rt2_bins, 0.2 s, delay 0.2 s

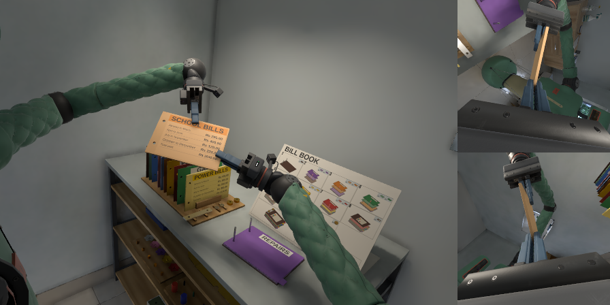R 662 109 299, -45 85 27, 41 47 -78, 4. L 656 228 369, -41 -66 -62, -41 -47 78, 4. Base. Camera 139 -436 605, 67 65 -36, 72 -68 10

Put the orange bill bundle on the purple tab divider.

0 128 128 128 128 128 128 255 128 128 128 129 128 129 222 128 128 128
